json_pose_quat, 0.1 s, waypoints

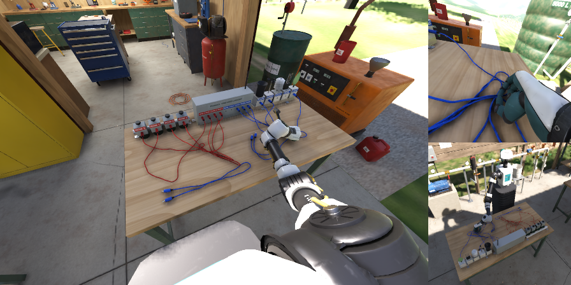R 468 -664 11, 34 -31 -89, -35 -92 18, 0, tips 17 40 107, 19 53 108, 7 45 63, -10 43 56, -22 42 51. Base. Head -22 48. Camera 71 -35 635, 61 -25 -75, -37 -93 0
{"arm": {"position": [0.468, -0.664, 0.011], "rotation": [0.128, 0.958, -0.158, 0.201], "gripper": 0.000, "thumb": [0.017, 0.040, 0.107], "index": [0.019, 0.053, 0.108], "middle": [0.007, 0.045, 0.063], "ring": [-0.010, 0.043, 0.056], "little": [-0.022, 0.042, 0.051]}, "base": [0.000, 0.000, 0.000], "head": [-0.383, 0.838]}

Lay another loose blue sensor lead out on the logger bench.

{"arm": {"position": [0.466, -0.662, 0.018], "rotation": [0.129, 0.958, -0.158, 0.200], "thumb": [0.017, 0.034, 0.107], "index": [0.018, 0.060, 0.107], "middle": [0.007, 0.044, 0.071], "ring": [-0.010, 0.041, 0.063], "little": [-0.022, 0.041, 0.054]}, "head": [-0.378, 0.837]}
